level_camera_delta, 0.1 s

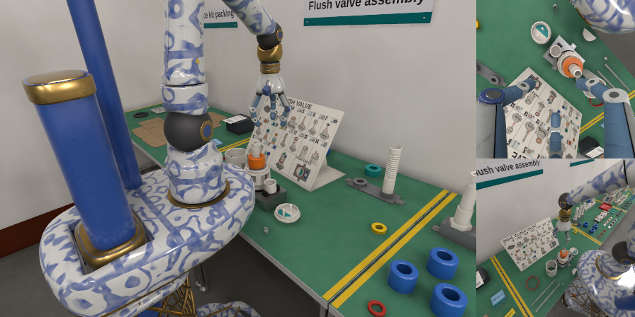R 82 315 879, -1 100 -2, -74 1 67, 73, tips 0 -45 146, 39 22 147, -38 22 146. Base. Camera 593, -4 45 89, 100 8 0

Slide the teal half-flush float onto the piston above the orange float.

R563482508500494500501t500500500i500500500m500500500
